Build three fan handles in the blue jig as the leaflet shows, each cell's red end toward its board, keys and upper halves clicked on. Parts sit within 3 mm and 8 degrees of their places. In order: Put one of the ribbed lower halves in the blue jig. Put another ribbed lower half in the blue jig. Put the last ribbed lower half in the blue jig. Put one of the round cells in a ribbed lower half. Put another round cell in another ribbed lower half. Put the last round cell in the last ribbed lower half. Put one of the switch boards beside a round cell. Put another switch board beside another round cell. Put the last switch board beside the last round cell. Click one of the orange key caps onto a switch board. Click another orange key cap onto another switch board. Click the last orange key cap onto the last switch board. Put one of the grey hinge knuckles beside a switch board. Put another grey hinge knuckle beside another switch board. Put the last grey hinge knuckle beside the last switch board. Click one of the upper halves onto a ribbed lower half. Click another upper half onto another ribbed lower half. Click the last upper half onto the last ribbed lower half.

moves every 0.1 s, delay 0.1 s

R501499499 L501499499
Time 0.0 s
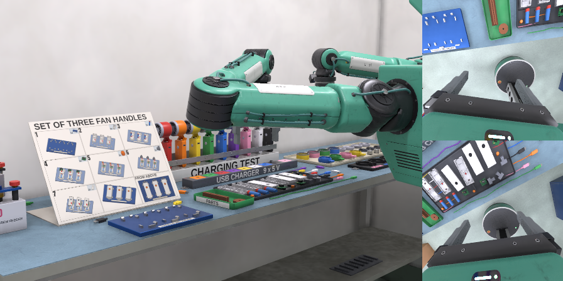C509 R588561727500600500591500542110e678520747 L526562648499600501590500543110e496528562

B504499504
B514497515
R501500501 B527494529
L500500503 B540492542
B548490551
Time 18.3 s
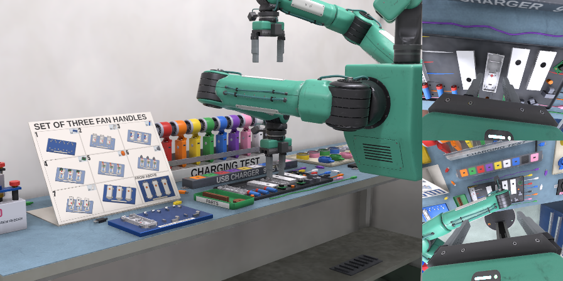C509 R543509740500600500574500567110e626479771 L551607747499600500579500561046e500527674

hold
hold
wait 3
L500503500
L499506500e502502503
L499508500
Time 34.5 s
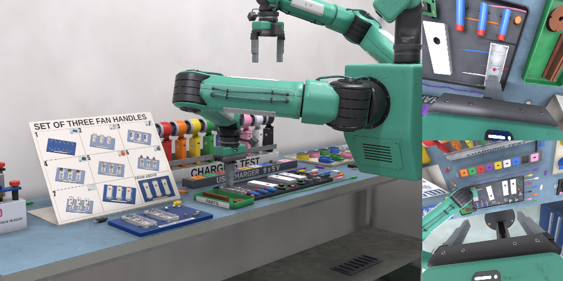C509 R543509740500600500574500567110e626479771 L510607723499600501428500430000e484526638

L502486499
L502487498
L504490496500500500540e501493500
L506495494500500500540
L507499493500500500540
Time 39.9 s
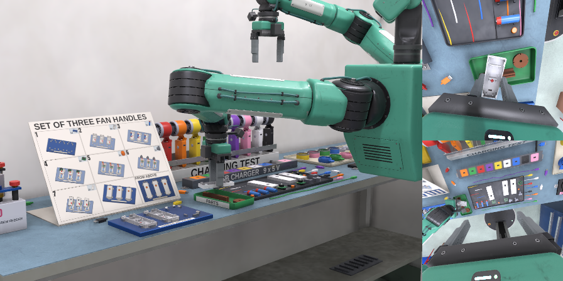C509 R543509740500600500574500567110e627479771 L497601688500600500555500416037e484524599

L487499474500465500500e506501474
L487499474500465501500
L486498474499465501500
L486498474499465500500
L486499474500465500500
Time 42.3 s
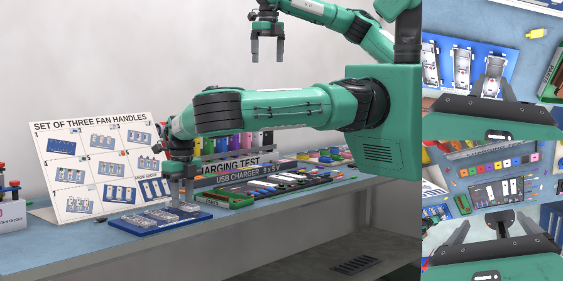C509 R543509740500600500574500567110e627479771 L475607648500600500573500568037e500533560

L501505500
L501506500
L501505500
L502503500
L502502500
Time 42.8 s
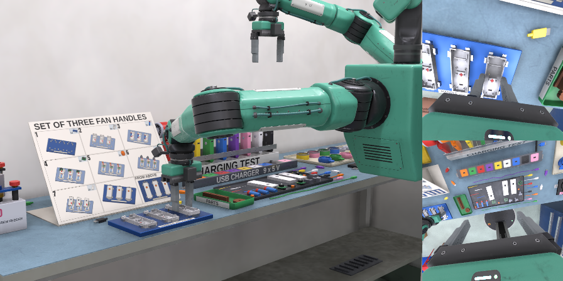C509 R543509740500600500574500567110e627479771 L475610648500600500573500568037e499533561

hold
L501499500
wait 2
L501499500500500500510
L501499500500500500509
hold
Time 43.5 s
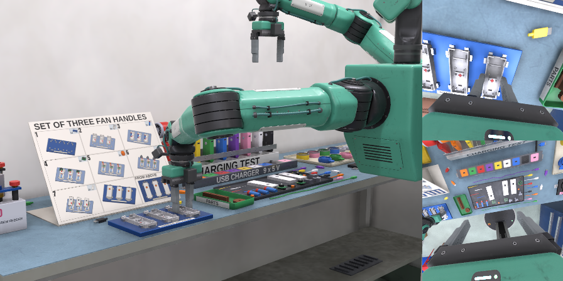C509 R543509740500600500574500567110e627479771 L475611648500600500573500568046e499533561

hold
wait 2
L501496500
L501492500
L501487500
L502484501
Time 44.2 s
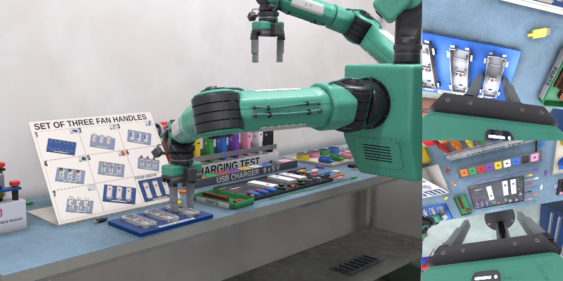C509 R543509740500600500574500567110e627479771 L475608648500600500573500568046e500533560

L506484505
L511487510500500500476
L520492518
L528496526e487492523
L534498533e483489531
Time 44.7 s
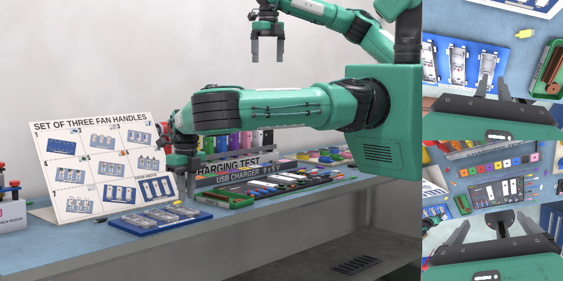C509 R543509740500600500574500567110e627479771 L482603656500600500573500568022e497531565

L538498537e481488539
L540499538
L541499539
L541499539
L540499539e486491553
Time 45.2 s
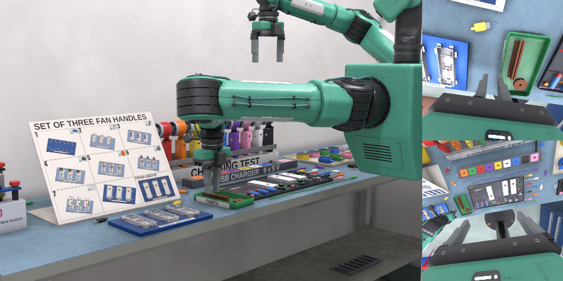C509 R543509740500600500574500567110e627479771 L502603676499600500573500568022e487526588

L540499539e489491557
L540499539e492493558
L538500536e495496554
L534501533e499498552
L528504527
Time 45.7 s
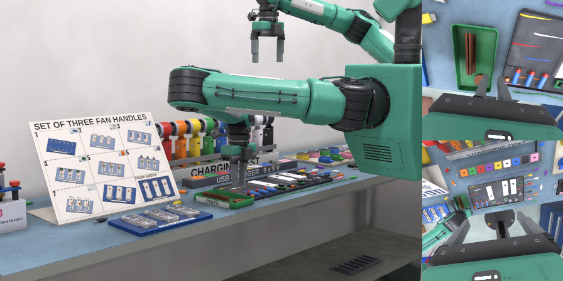C509 R543509740500600500574500567110e626479771 L520603695500600500573500568022e483522617

L522508521
L515508513
L509506508
L505503503
L502501501
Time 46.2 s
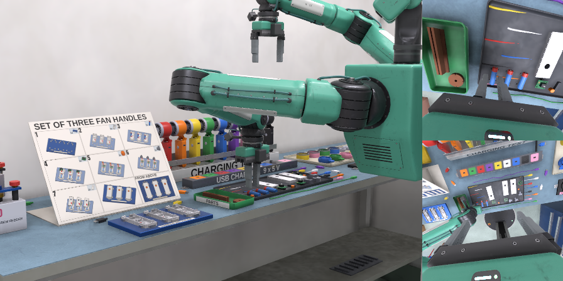C509 R543509740500600500574500567110e626479771 L528607704500600500573500568022e483524628

L501500500
L501500500500500501500
L501499500
hold
hold
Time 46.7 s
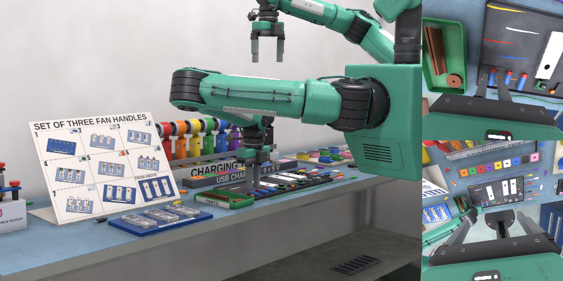C509 R543509740500600500574500567110e626479771 L528607704499600500573500568022e483524628

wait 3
L501503500
L501507500
L501508500
L501507500
L502506500
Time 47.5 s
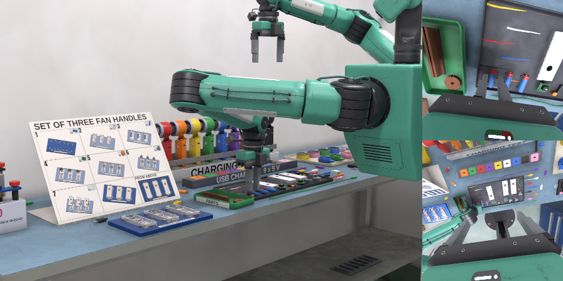C509 R543509740500600500574500567110e626479771 L528610704499600500573500568022e483526629

L502504500
hold
hold
hold
L501499499500500500486
hold
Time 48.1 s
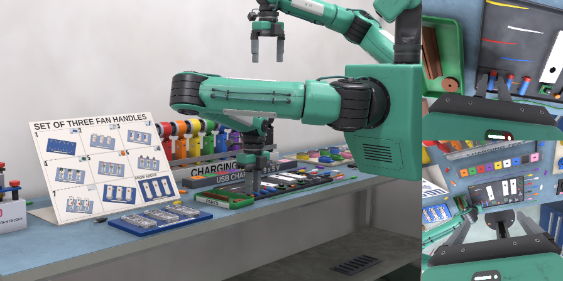C509 R543509740500600500574500567110e626479771 L528612704499600500573500568022e483527629

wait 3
L501499500500500500495
hold
hold
L501495500
L501491500
L501485500
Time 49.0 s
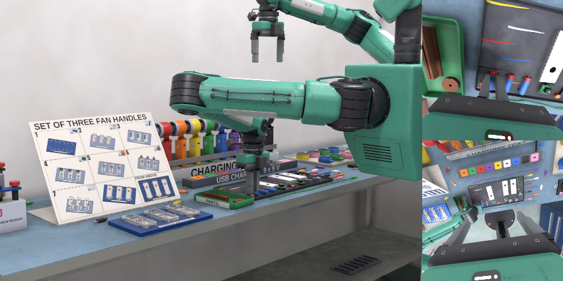C509 R543509740500600500574500567110e626479771 L528611704499600500573500568013e483526628

L501482499e501488498
L497480495e500488491
L492481490
L483487481
L475493472
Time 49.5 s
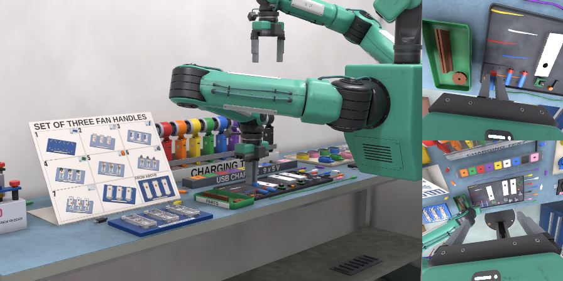C509 R543509740500600500574500567110e626479771 L524601700499600501573500568013e483522620

L468497464
L464498460e504504444
L463499459e508504445
L463499459e511506447
L463499459
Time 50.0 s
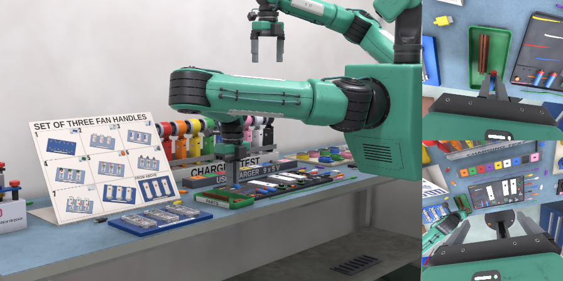C509 R543509740500600500574500567110e627479771 L505601679500600501573500568013e486525590

L462499459
L462499459
L462498459
L462499459
L463499459
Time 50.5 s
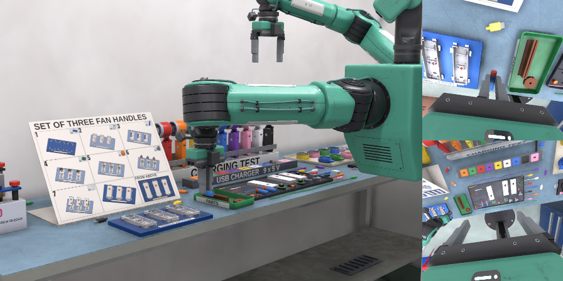C509 R543509740500600500574500567110e627479771 L487601658500600500573500568013e497531565

L463499459
L462499459
L462499459
L463499460
L465500463
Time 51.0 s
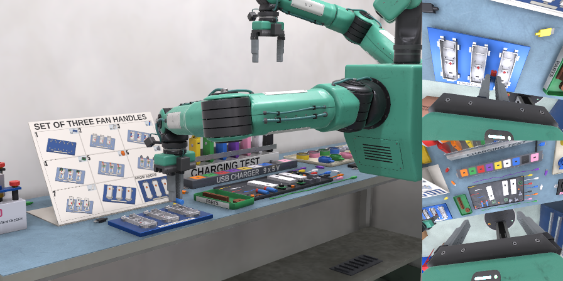C509 R543509740500600500574500567110e627479771 L466601636500600500573500568013e507535551

L468502466
L474506471
L480508478
L487507486
L493506492500500501500
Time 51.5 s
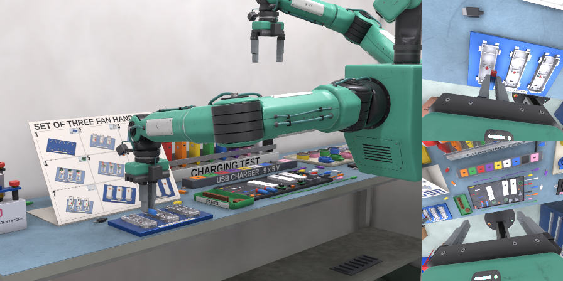C509 R543509740500600500574500567110e627479771 L452604620500600500573500568013e510536548

L498504496
hold
hold
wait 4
L502501499
L502502499
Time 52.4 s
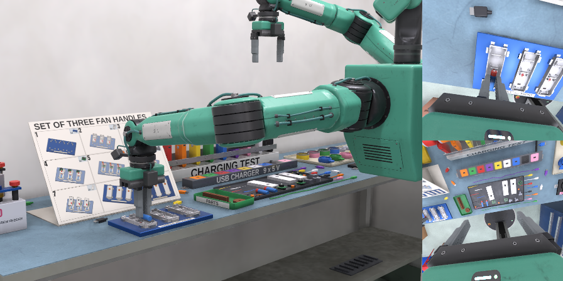C509 R543509740500600500574500567110e627479771 L451606618499600500573501568013e510536548

L502503499
L501503500
L501502500500499500500
L501501500
hold
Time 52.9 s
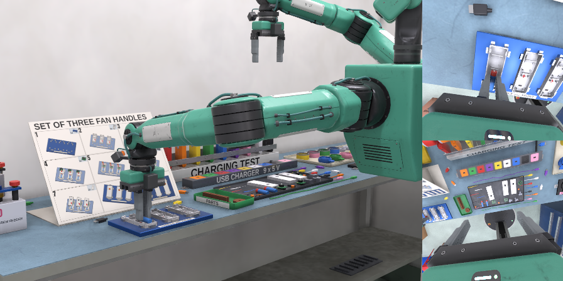C509 R543509740500600500574500567110e627479771 L451608618499600500572501569013e510536548

hold
L502499500500500500510
L502499500500500500505
hold
hold
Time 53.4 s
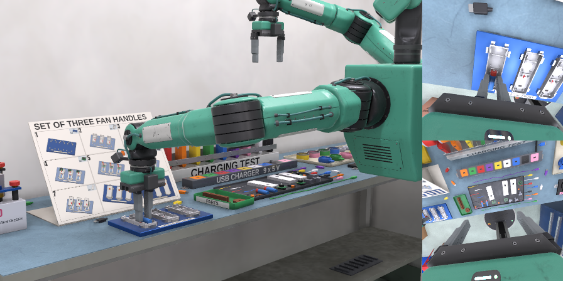C509 R543509740500600500574500567110e627479771 L451608618499600500572501569018e510536548

L501498500
L501496500
L501494499
L503493498
L504493497
hold
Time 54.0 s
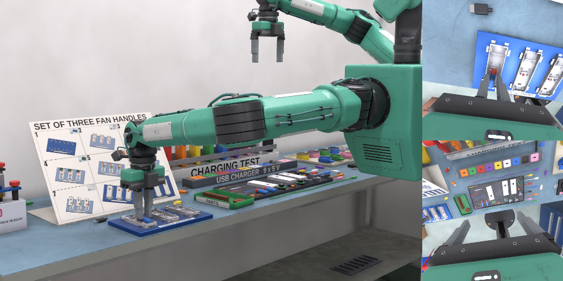C509 R543509740500600500574500567110e627479771 L452606617499600500572501569018e511536547

hold
hold
L501499500500500500482
hold
hold
hold
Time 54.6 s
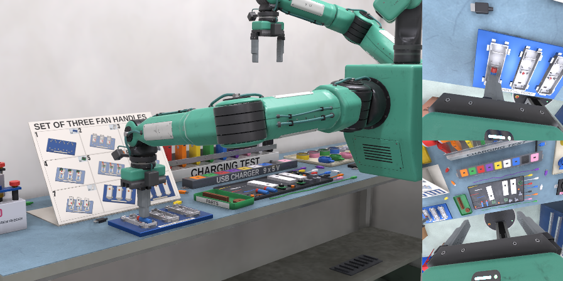C509 R543509740500600500574500567110e627479771 L451606617499600500572500569000e511536547

hold
L501501500
L501503500
L502503500
L502503500
L502504500
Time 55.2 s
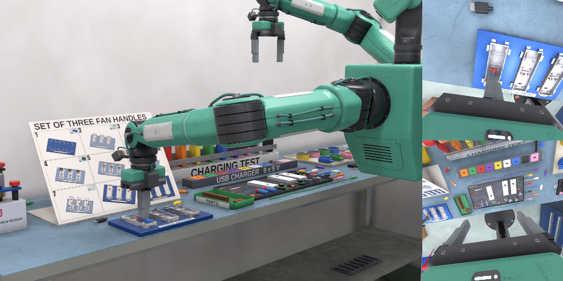C509 R543509740500600500574500567110e627479771 L451607618499600500572501569000e511536547

L501505499
L501505499
hold
hold
L502501499
L502497499
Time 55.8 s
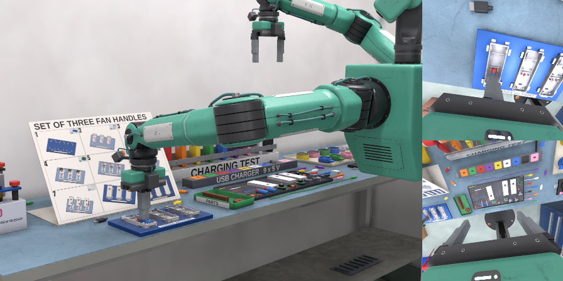C509 R543509740500600500574500567110e626479771 L451608618499600500572501569000e511536547

L502492500
L503487501
L506486505
L511489510500501501522
L519493519
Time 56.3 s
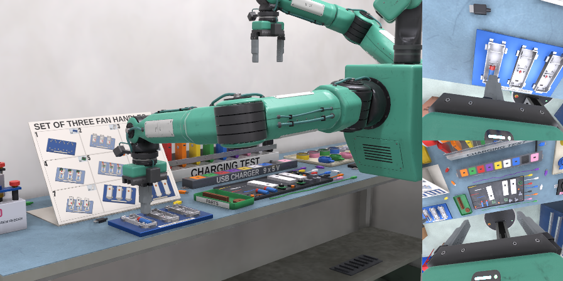C509 R543509740500600500574500567110e627479771 L454603621498600500573501568013e511536547

L527497527500500500500
L534499534
L538499538
L540498540
L540499540
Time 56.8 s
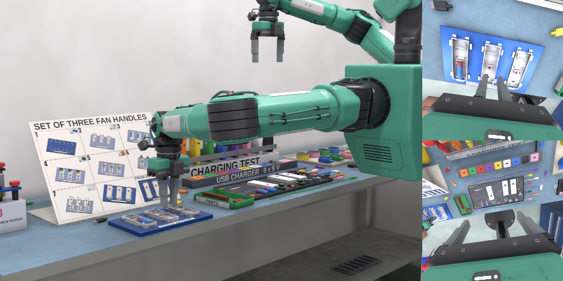C509 R543509740500600500574500567110e627479771 L472602640498600500573501569022e506535553

L539499540
Re497501499 L539499540500500499500e479493530
L540499540
L540498540
L540499540
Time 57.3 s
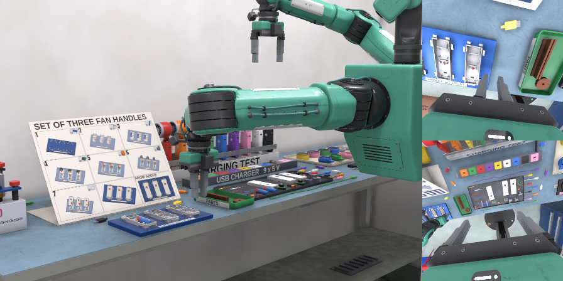C509 R543509740500600500574500567110e627479771 L490602660499600500573501569022e495532569

L540499540
L540499540e481494551
L540499540e483494554
L539498540500501500500e485494555
L539499540e488496557
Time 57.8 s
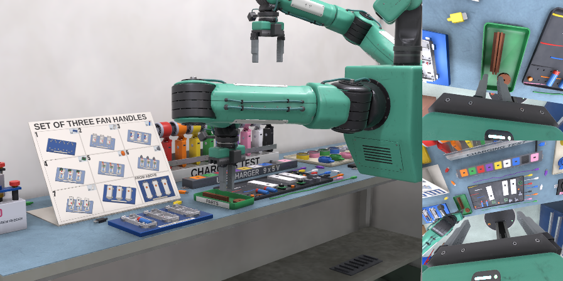C509 R543509740500600500574500567110e626479771 L511602682499600500573501568022e484529595

L539499540e492498559
L539500539e496499560
L537500538e499499556
L534502534e503501553
L528505527e504504543
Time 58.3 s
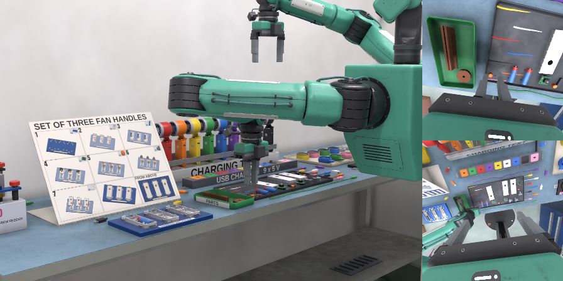C509 R543509740500600500574500567110e626479771 L530603703499600500573501568022e482528626

L521507521e505505534
L515509514e504506523
L509508508
L504504504
hold
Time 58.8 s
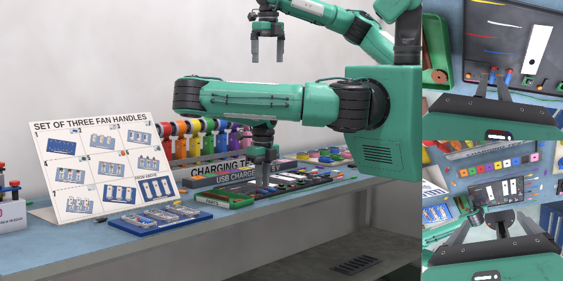C509 R543509740500600500574500567110e626479771 L536607710499600500573500568022e484530637

hold
hold
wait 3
L501500499
hold
hold
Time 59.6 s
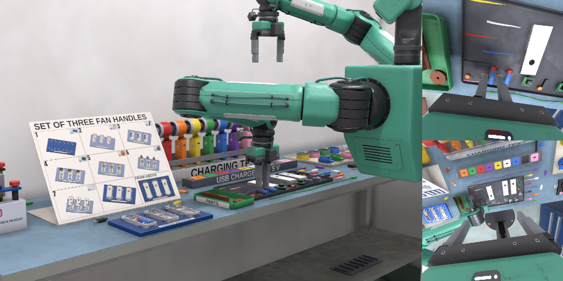C509 R543509740500600500574500567110e626479771 L536607710499600500573500568022e484530637

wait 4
L501503499
L501506499
L501507500
L501506500
L501505500
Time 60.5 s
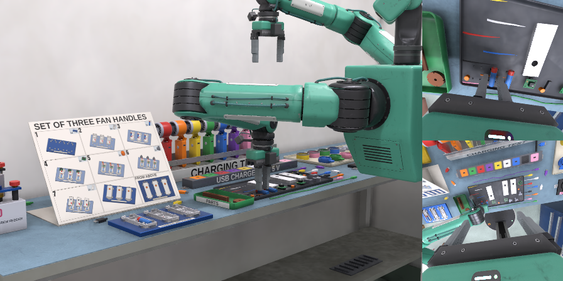C509 R543509740500600500574500567110e626479771 L536610710499600500573500568022e484532637

L501503500
L501501500
L501500500
hold
hold
L501499500500500500487
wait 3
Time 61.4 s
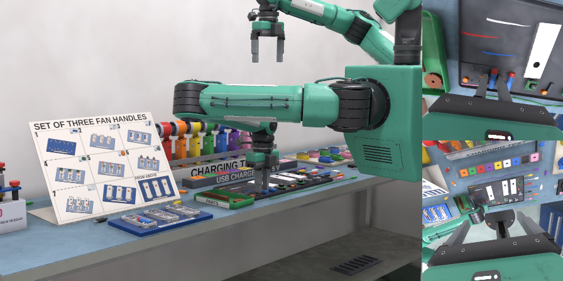C509 R543509740500600500574500567110e626479771 L536612710500600500573500568022e484533637

hold
hold
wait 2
L502499499500500500495
hold
L501499500
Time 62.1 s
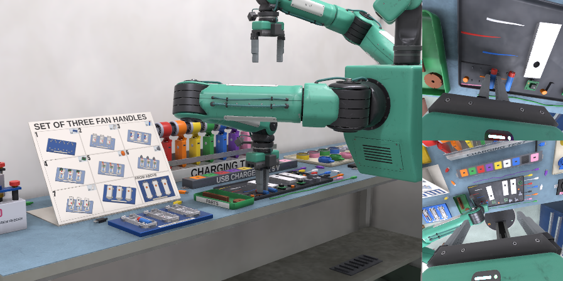C509 R543509740500600500574500567110e626479771 L536612710500600500573500568013e484533637

hold
hold
L501496500
L501491500
L501485499
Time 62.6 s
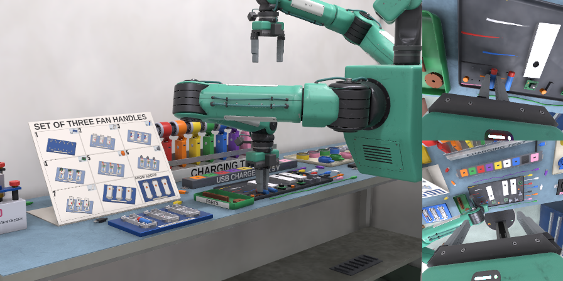C509 R543509740500600500574500567110e626479771 L536610710500600500573500568013e484532637

L500481498
L497480495
L492482491
L485486482e496491474
L477492474e495493462
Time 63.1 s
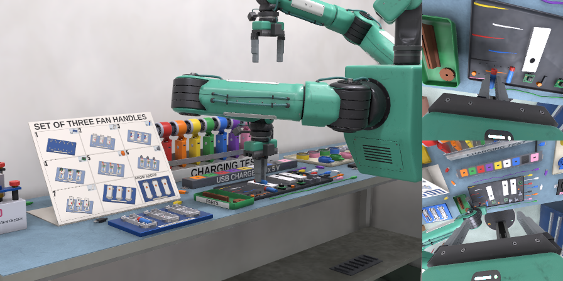C509 R543509740500600500574500567110e626479771 L531601704500600500573500568013e483527629

L471496467
L467499463
L466499462
L466499462
L466499462
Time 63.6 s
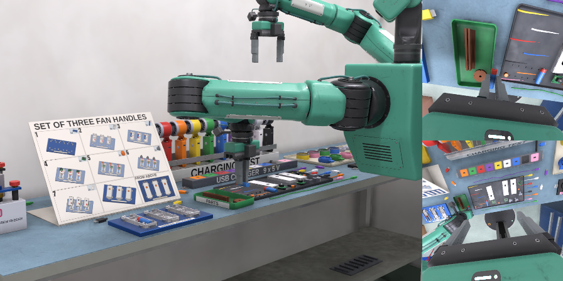C509 R543509740500600500574500567110e626479771 L515601686500600500573500568013e483528601

L466499462
L466499462e514503452
L465499462e516503454
L465499462e517505456
L466498462
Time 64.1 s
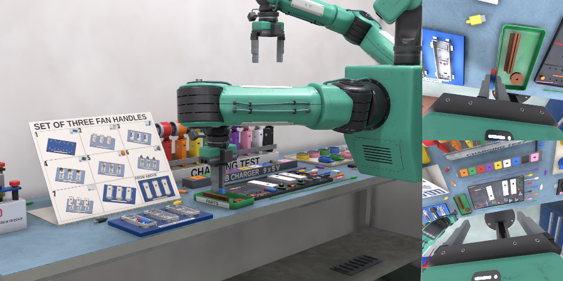C509 R543509740500600500574500567110e626479771 L496601665500600500573500568013e492531574

L466499462
L466499462
L465499462
L466499463
L468501465
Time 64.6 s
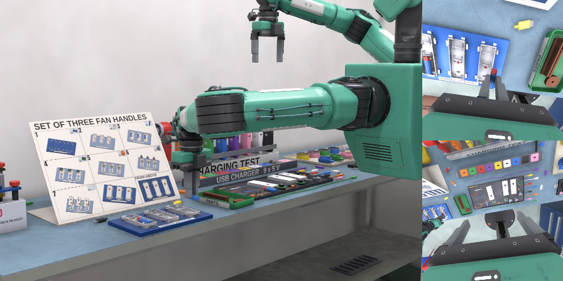C509 R543509740500600500574500567110e627479772 L478601645500600500573500568013e503534556

L471503468
L476507473
L482509479e506504493
L489508487e503504497
L494506493e500502500
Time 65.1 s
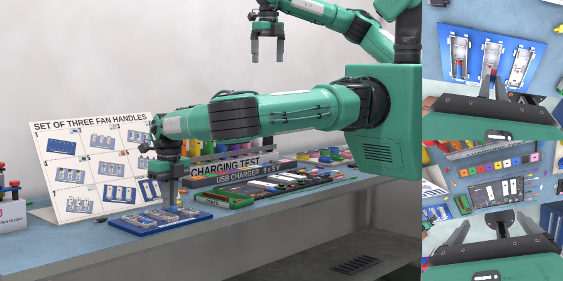C509 R543509740500600500574500567110e627479771 L466605631500600500573500568013e508535550

L498503497500499500500e499500501
L500502498e499500502
Le498500502
hold
hold
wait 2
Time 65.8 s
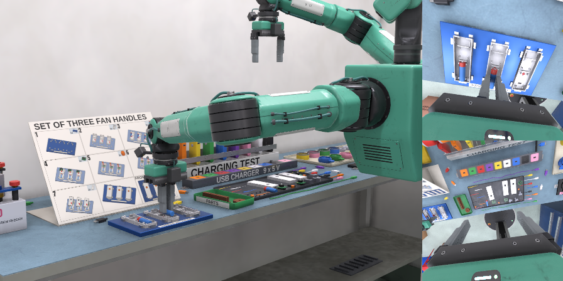C509 R543509740500600500574500567110e627479771 L465606630500600499573500569013e508535550

L502498501
hold
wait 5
L502501500
L502504500
L501504500
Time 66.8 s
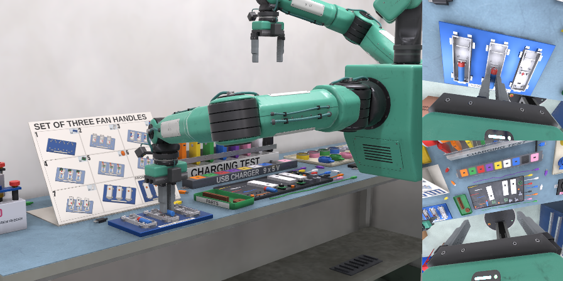C509 R543509740500600500574500567110e627479771 L465607631500600500573500569013e508535550

L501503500
hold
hold
L501499500500500500510
L501499500500500500505
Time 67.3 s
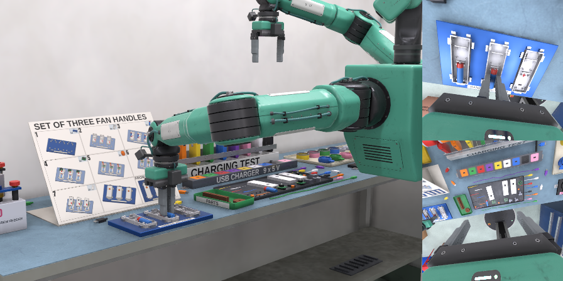C509 R543509740500600500574500567110e627479771 L465608631500600499573500569023e508535550

hold
hold
hold
L501496500
L501494500
L501493500
